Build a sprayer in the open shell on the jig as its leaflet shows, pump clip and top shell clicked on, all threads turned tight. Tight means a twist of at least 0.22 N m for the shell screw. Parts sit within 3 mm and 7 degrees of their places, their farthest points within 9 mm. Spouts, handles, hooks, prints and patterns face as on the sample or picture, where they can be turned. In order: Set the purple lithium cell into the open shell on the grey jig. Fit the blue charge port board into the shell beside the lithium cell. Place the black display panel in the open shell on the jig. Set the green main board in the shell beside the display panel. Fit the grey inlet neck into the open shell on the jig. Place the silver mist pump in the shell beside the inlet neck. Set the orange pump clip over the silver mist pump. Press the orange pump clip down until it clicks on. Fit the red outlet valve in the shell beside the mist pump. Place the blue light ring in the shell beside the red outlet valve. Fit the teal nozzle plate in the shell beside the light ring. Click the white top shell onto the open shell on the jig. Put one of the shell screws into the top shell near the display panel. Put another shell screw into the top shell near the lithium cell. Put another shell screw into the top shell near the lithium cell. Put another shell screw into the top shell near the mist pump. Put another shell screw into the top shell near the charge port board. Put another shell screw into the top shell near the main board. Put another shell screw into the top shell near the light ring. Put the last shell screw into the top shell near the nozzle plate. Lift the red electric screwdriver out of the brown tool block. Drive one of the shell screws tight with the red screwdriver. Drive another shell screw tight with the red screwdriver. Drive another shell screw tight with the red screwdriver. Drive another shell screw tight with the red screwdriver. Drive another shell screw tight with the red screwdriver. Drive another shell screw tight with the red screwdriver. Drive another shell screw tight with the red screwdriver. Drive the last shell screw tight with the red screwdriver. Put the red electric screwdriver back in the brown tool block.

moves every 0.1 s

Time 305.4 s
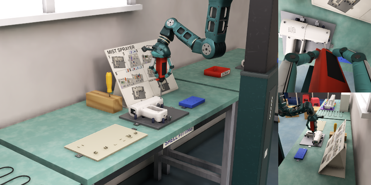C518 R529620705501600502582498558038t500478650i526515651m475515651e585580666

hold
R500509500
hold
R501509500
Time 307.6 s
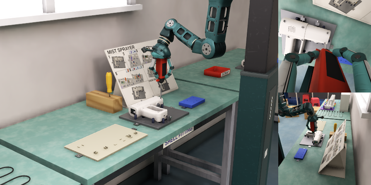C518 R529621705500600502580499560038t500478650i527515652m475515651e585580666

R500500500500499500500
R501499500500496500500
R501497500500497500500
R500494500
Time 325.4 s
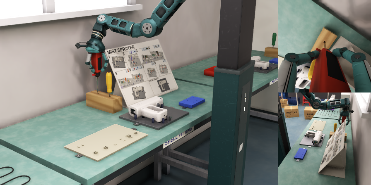C518 R448618718501600502561498579038t500478650i526515652m475515652e517562701

R501513500
R501518500
R501524500
R500527500
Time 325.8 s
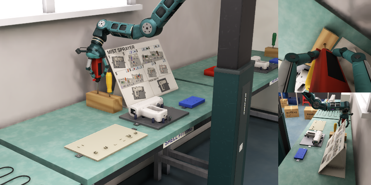C518 R448626718501600502561498579038t500478650i526515652m475515652e517561701

R500525500
R500518500500500501500
R500509500
R501503500
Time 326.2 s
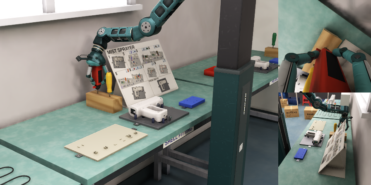C518 R448634718501600502561498579038t500478650i526515652m475515652e516560701

hold
hold
hold
R500500500t500513495i479488491m520488491
Rt500499500i499500500m501500500
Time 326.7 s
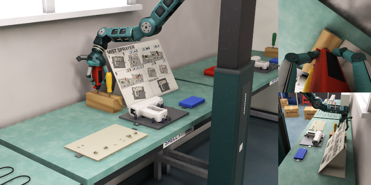C518 R448634718500600502561498579039t500477650i527515652m474515652e516560701

Ri501500500m499500500
R500501500t500499500i501500500m499500500
Rt500499500i501500500m499500500
Rt500498500i501501500m499501500
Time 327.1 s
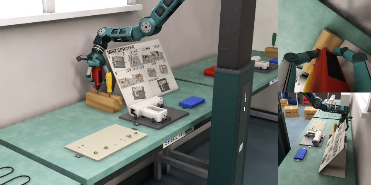C518 R448634718500600502561498579044t500475651i529517652m472516652e516560702

Rt500488501i507504500m493504500
Rt500486502i510506500m490506500
Rt500489501i507504500m494504500
Rt500494501i501501500
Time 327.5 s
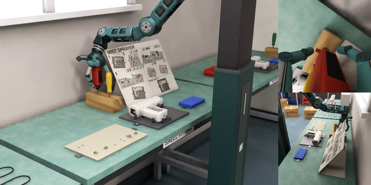C518 R448634718500600502561498579066t500461652i537522652m464521652e516560702

hold
hold
hold
hold
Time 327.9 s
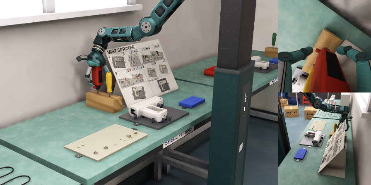C518 R448634718500600502561498579066t500459653i536521652m464521652e516560701

R500496500
R500488500
R499474500
R500460500
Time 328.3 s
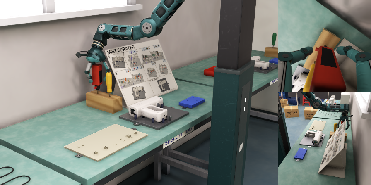C518 R448627718500600502561498579066t500459653i536521652m464521652e517561701

R500450500
R500446500
R500451500
R500463500
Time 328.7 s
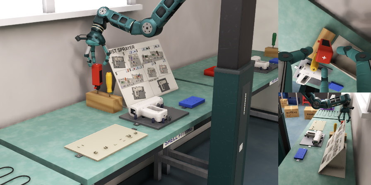C518 R449607718500600502561498579066t500459653i536521652m464521652e517561701

R500478500
R500490500
hold
R500500500
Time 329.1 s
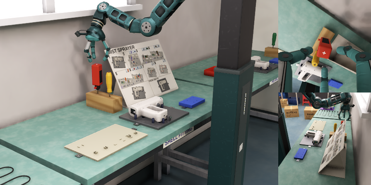C518 R449603718500600502561498579066t500459653i536521652m464521652e516561701

hold
hold
hold
hold
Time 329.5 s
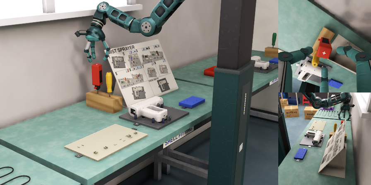C518 R448603718500600502561498579066t500459653i536521652m464521652e516560701

hold
hold
hold
hold
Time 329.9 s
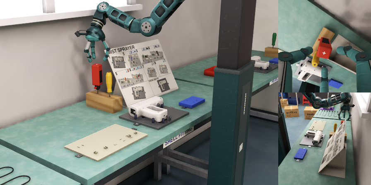C518 R448603718500600502561498579066t500459653i536521652m464521652e516560701

done
